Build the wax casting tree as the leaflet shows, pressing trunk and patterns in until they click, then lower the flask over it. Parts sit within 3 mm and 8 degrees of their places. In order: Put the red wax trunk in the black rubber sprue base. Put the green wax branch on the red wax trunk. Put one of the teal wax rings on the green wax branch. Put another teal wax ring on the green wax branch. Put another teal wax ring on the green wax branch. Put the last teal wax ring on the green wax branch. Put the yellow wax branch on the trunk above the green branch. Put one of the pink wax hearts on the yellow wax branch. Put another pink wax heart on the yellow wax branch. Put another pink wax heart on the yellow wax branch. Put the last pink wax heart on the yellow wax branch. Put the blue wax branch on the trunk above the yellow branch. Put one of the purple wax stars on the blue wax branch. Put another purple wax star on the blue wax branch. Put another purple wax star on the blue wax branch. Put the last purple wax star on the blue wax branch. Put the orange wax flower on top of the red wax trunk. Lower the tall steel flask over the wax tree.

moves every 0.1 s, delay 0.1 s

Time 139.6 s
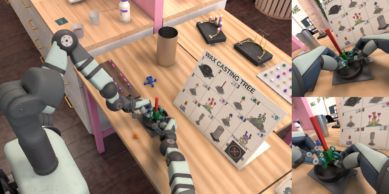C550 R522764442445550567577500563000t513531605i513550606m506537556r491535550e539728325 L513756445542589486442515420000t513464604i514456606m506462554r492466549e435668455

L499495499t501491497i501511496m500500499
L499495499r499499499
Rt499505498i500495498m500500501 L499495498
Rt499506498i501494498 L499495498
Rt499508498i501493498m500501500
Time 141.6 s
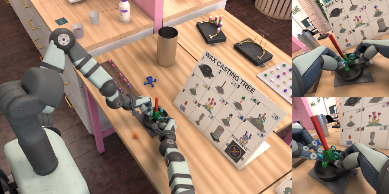C550 R522764442445550567578500563000t513531604i514550605m506538553r491537547e539728324 L513753445543589486442515420000t512465604i515457605m506462553r491464547e434666454

Ri501493498
Rt499508498
hold
hold
Ri501492497
hold
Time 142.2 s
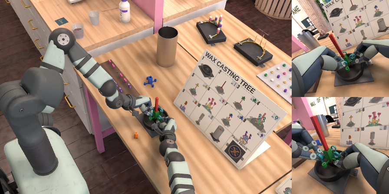C550 R522764442445550567578500563000t513531605i514550605m506538554r491536548e539728324 L513753445543589486442515420000t512465604i515457605m506462553r491464547e434666454

hold
L500499498
hold
hold
hold
L500500498500502500500t502491497
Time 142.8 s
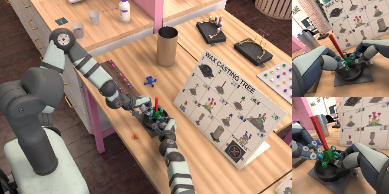C550 R522764442445550567578500563000t513531605i513549605m506538554r491536548e539728324 L513753445543589486442515420000t512465604i515457605m506462553r491464547e434666454

L500501499499504499500
L499503500499504499500t502492497
L499505500499503499500i501508497m500500501
L500505498
L500505498r500500501
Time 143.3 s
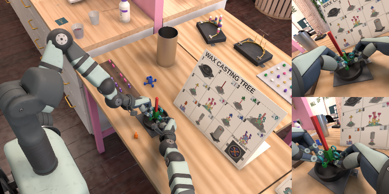C550 R522764442445550567578500563000t513531605i513549605m506538554r491536548e539728324 L513755445543589482438515423000t512466605i515458605m506462554r491464547e430669457

L500504498i500507497
hold
hold
hold
hold
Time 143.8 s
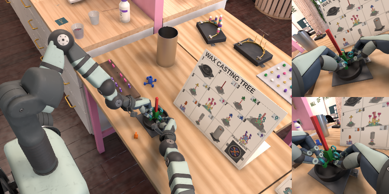C550 R522764442445550567578500563000t513531605i513549605m506538554r491536548e539728324 L513756445543589482438515423000t511466605i514459605m506462554r491464548e431670457

L500500500
L500500501
hold
L500499500t501492498i500505498
L500500500501500499500t500497499i500501499
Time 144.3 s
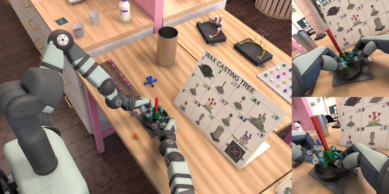C550 R522764442445550567578500563000t513531605i513549605m506538554r491536548e539728324 L513756446543589482437515423000t512467605i514459605m506462554r491464548e431670458

Lt500500499i500499500
Lt500500499
L499499498i500498501
L499496498t500501500
L500492498t500502500i499496501m500500501r500500501
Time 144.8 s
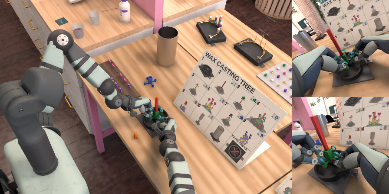C550 R522764442445550567577500563000t513531605i513549605m506538554r491536548e539728324 L513756446543588483438516423000t512469604i514458605m506462554r491464548e430671458

L500489498t501505500i499492500m500501504r500501504
L499489498t501507500i499490500m500501506r501502505
L499492498503502501500t501505500i499492500m500501506r501502505
L499496497506503503500t500502500i499496500m500500502
L499497496509505505500t500499500m500500502r500500502
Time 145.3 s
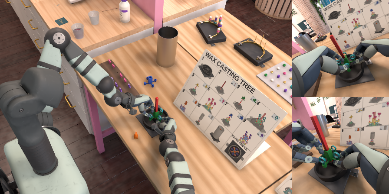C550 R522764442445550567578500563000t513531605i513549605m506538554r491536548e539728324 L512752446542589484436517425007t512475604i513448606m506464560r492466554e429668456

L499497494513506506500t500498500
L498497494515507507500
L498497494515508508500
L498497494515508508500
L498497494514507508500
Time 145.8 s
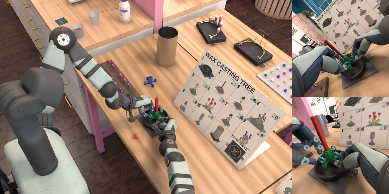C550 R522764442445550567577500563000t513531605i513549605m506538554r491536548e539728324 L511751444530595503425525439005t513474604i513448605m506464562r492466555e436661449

L498498495511505506500
L499499497507503504500
L499499498504502502500
hold
hold
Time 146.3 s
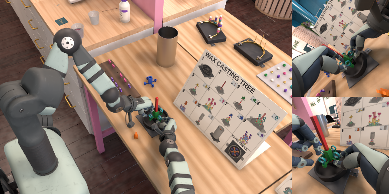C550 R522764442445550567577500563000t513531605i513549605m506538554r491536548e539728324 L510751443523596515419527448005t513474604i513448605m506464562r492466555e442657442

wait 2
L500499499498501498500
L500500500496501497500
L500501502492502495500
L501501503489503493500
L501502503487503491500e465529536
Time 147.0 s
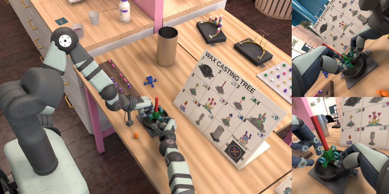C550 R522764442445550567577500563000t513531605i513549605m506538554r491536548e539728324 L511751443527596509419527448005t513474604i513448605m506464562r492466555e437660447

L501502503487503491500
L502501503488503491500
L502502502490503493500
L501507501494502496500
L501511500497501499500
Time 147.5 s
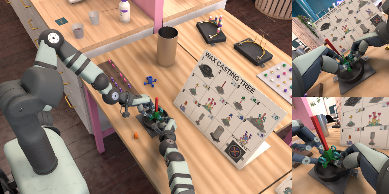C550 R522764442445550567578500563000t513531605i513549605m506538554r491536548e539728324 L512752445541590486420528447005t512474604i513448605m506464562r492466555e420674462

L501508500497500503500
L501503499495500506500
L501501499496500507500
L501502499497500506500
Li500498500
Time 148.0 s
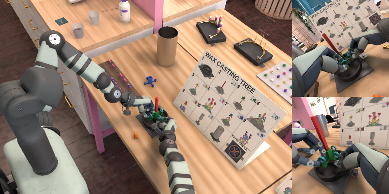C550 R522764442445550567578500563000t513531605i513549605m506538554r491536548e539728324 L512755445535591479418519446005t513474604i513449605m506464562r492466555e422675462

hold
hold
Lt500497500i500501501
Lt500495500i500502501
Lt500495500i500503500
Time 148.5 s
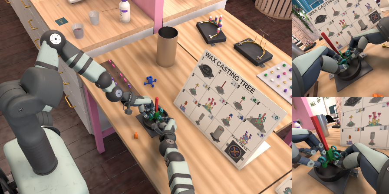C550 R522764442445550567578500563000t513531605i513549605m506538554r491536548e539728324 L513756445533592478418516445003t513472604i513451605m506463562r492466555e423674461

Lt500495500i501506500
Lt500495500
Lt500495500i501505499
Lt500497499i500505498
Lt501494497i501508497m500500498r500500498
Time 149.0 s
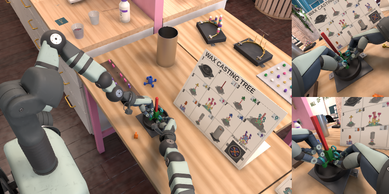C550 R522764442445550567578500563000t513531605i513549605m506538554r491536548e539728324 L513756445533592477418516445000t513466605i514456606m506463562r492466555e423674461

Lt501495498i501506498m500500497
Lr500500498
Lm500500498r500500498
hold
Lm500500499r500499498
hold
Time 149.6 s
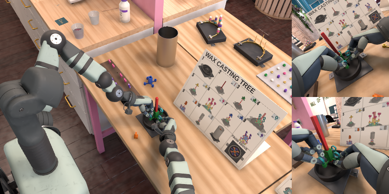C550 R522764442445550567577500563000t513531605i513549605m506538554r491536548e539728324 L513756445533592477418516445000t513466604i514457605m506463559r492466552e423674461

hold
L499499499
Lm500500499
L499500499502500497500
L499500498504500494500t500497499i500503499m500500501r500501501
L499500498504500493500t500499500i499500500m500500503r500501503
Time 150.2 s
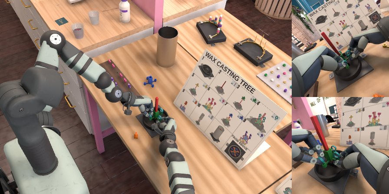C550 R522764442445550567577500563000t513531605i513549605m506538554r491536548e539728324 L512756445536591479418520446000t513466604i514457605m506463557r492465551e422674462

L499500498504500493500t500502500i500497500m500500504r500501504
Rt499508497i501494498m500500499r500500499 L499500499503500496500t500506500i499494500
L499499499t500507500i499493500m500500502
L500495498t500506500i499494500r500500501
L500492498t500503500
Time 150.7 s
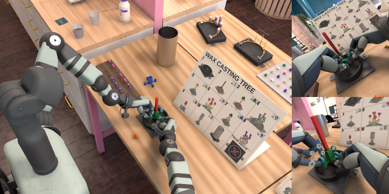C550 R522764442445550567577500563000t513531604i513550605m506538553r491536547e539728324 L512756446542589483420528447002t513472604i513450605m506463562r492466555e420678464

R500499498 L500489498t500501500
L499490498
L499492497503499501500
L498496496506498504500
L499497495510498507500
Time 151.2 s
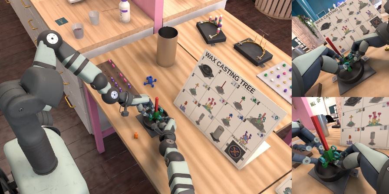C550 R522764442445550567578500563000t513532604i513550605m506538553r491536547e539728324 L512752445542589485420528447005t513474604i513448605m506463562r492466555e419675462

L499497494513497509500
L498496494514496510500
L498496494514496509500
L498496495511497507500
L498498496508498505500
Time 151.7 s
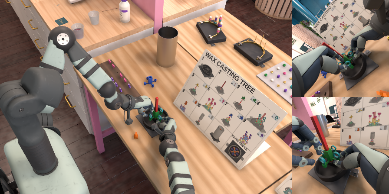C550 R522764442445550567577500563000t513531604i513550605m506538553r491536547e539728325 L511751444527596510419528448005t513474604i513448605m506463562r492466555e435661449

hold
L500499499502499501500
hold
hold
hold
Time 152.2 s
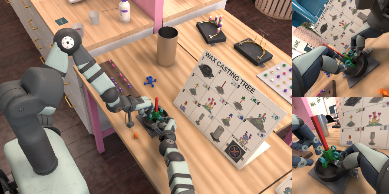C550 R522764442445550567577500563000t513532604i513550605m506538553r491536547e539728325 L510751444523596516419528448005t513474604i513448605m506463562r492466555e442657443

L499502498
L500504497500500501500
L500505497e505506503
L500506498
L500508499
L500510499
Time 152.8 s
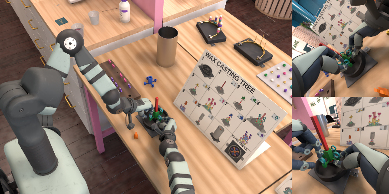C550 R522764442445550567577500563000t513532604i513550605m506538553r491536547e539728325 L510753443523596515419527448005t513474604i513449605m506463562r492466555e443659443

L499512498
L498513499
L498512500
L497510500
L497504500
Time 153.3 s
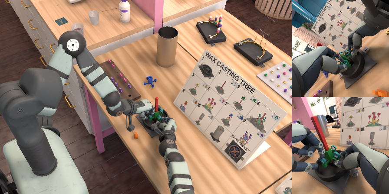C550 R522764442445550567578500563000t512532604i513551605m506538553r491536547e539728325 L511754443525595516419530449006t513474604i513447605m506463562r492466555e445661443

L497498500
L498493500i500502500
L498489500
L499491499
L499495498
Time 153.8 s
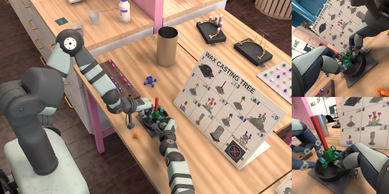C550 R522764442445550567577500563000t513532604i513550605m506538553r491536547e539728325 L511752443523596516419527448005t513474604i513448605m506463562r492466555e442658443

Li500499500
hold
hold
Rt500504499i500496499 L500500500498500498500
Rt500499500i500500501 L500500500495500496500
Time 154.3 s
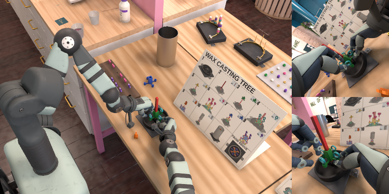C550 R522764442445550567577500563000t513532604i513550605m506538553r491536547e539728325 L510751443522596515419527448005t513474604i513448605m506463562r492466555e442657442

Ri500501500 L501501501492500494500
L501502503489500492500
Rt500500499i500501499 L501502504487500491500
Rt500499500 L501502504486500490500
Rt500496500i500504500 L501502503488500490500
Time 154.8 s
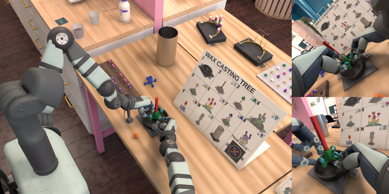C550 R522764442445550567578500563003t513530605i513552605m506538553r491536547e539728324 L511751444532595502422528444005t513474604i513448605m506463562r492466555e431664454

Ri500504500 L500503502490500491500
R501497497t500495500i500503500m500499502r500499502 L501507501493500495500
R503496495m500500505r500499504 L501511501
R505494492i500499500m500500505r500499505 L501509499497500503500
R507493490i499499500m499500505r500499505 L501504499496500506500
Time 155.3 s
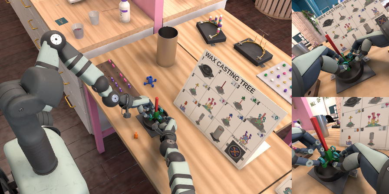C550 R523763441445550567578500563010t513524604i513556605m506537555r491535549e540727324 L513755445544588485425527440005t513474604i513448605m506463562r492466555e423675462

R506493490m499500504r500499504 L501501499496500506500
R505495492m500500502r500500503 L501501500496500505500
R502497496m500500502 L500500500498500503500
L500500500i499497501
L500500500
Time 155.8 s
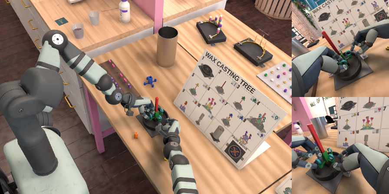C550 R526761437445550567578500563010t513524604i513556605m505537560r491534555e541725320 L513756445537591479423517438004t513474604i513451605m506463562r492466555e425673461

Rm500500501 Lt500498500i500499501
Lt500495500i500503500
Lt500495500i501505500
R500499499 Lt500495500i501505500
Lt500495500i501505500
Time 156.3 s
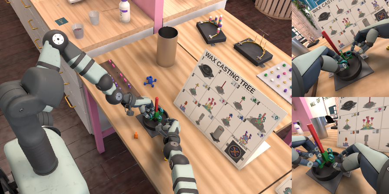C550 R526761437445550567578500563010t513524604i512556605m505537562r491534555e541725320 L513756445536591479423516438000t513469605i514453606m506463562r492466555e425673461

Lt500495500i500504500
Lt500498499
L499497499t500494498i501507498m500500499r500500499
L499496499t501493497i502508497m500500497r500500497
Li502509497
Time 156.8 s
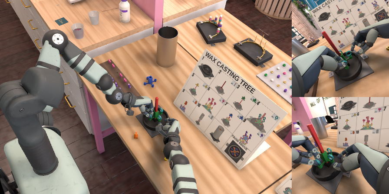C550 R526760437445550567578500563010t513524604i512556605m505537562r491534555e541725320 L513756445536591479423516438000t512465604i514456606m506463561r492466555e425673461

L500498498t501493498m500500497r500500498
Lm500500497r500500498
Lr500500498
Lm500500497r500500498
Lr500500498
Lr500499498
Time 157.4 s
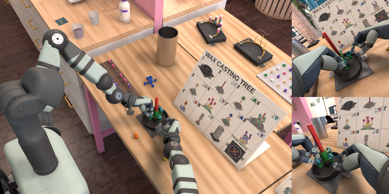C550 R526760437445550567578500563010t513524604i512556605m505537562r491534555e541725320 L513755445536591479423516438000t513465604i515457606m506463556r492466550e425672460

Lm500499499
hold
L499502499501500498500r500499499
L499504499503500496500t500495499i500506498
L498504499503500495500t500498499i500502499
L497501498503500495500t500501500i501500500r500501501e495512507
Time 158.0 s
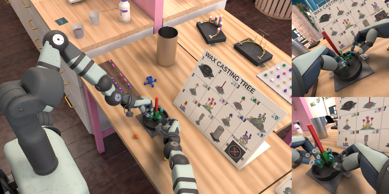C550 R526760437445550567578500563010t513524604i512556605m505537562r491534555e541725320 L513757445540590481424521439000t512465605i515456606m506462554r492464548e425674461

Re499504500 L497500497504500495500i501500500
L497500497504500495500t500501500i500499500
Lt500501500
L498499498501500499500t500504500i499497500
Lt500508500i499491499m500501503r500500502
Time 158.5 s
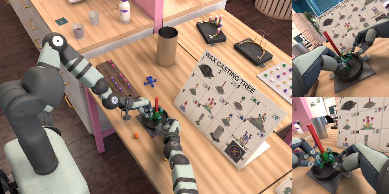C550 R526760438445550567577500563010t513524604i512556605m505537562r491534555e541726319 L513757445546588486426530440000t513467605i515455606m506462554r492466549e422679464

Li498488499m500501505r500501504
Lt500503500i498493497m500500505r500501505
Li499499499m500500504
Lr500500502
R500499499t500497500i500502500 L500498500t500499500i499497501m499500502r500500501
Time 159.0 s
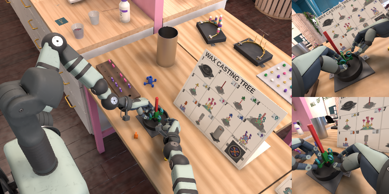C550 R526760437445550567578500563010t513524604i512556605m505537562r491534555e541726319 L512757445546588486426530440005t513473605i513448604m506463560r492467554e422679464

R502493496t500494500i500506500 L499493500t500501500i499499501r500500501
R504486490500501500500t500494500 L497487503m500500501
R506485478499505499500 L491487513498501501500m500500501
R506487466498510499500 L484492525497501502500i500501500
R506489456497514499500 L479496536497501503500
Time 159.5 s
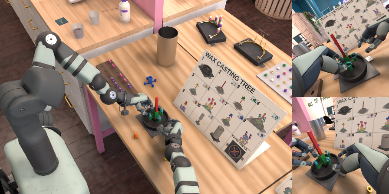C550 R528756431449551569581500559019t513517604i513561605m505537562r491534555e542723315 L510752449545588484425528440006t512474605i513447605m505463562r492467555e417677464

R507491451496517498500e502491461 L477499543496501504500
R507493448495518498500e500492462 L476500545496501504500
R507494449495517498500 L476500545496501504500
R507494451496516498500 L476500545496501504500
R506496457496515498500 L476500545496501504500
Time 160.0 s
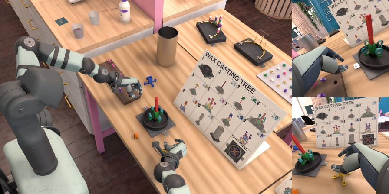C550 R533752405474558577595501532019t513517604i513562605m505537562r491534555e543718295 L497752473539589477422518440006t512474604i513447605m505463562r492467555e396684465

R504504474497511499500 L476500544496501504500
R501510492498506499500 L476500545497500504500e495505500
R499514503499503500500 L476501545497500504500e500503501
R499513507 L476501544496501504500e507500502
R499508505 L477500542496501504500e513498503
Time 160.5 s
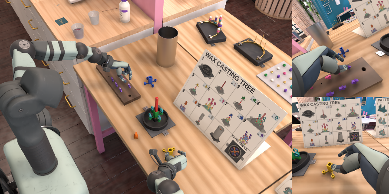C550 R534756397486561578598500517019t513517604i513562605m505537562r491534555e542716291 L484753498532590470421509440006t512474604i513447605m505463562r492467555e391687464

L480500537497501504500e515500504
L486504524e513502504
L492509510499500501500
L497506503
hold
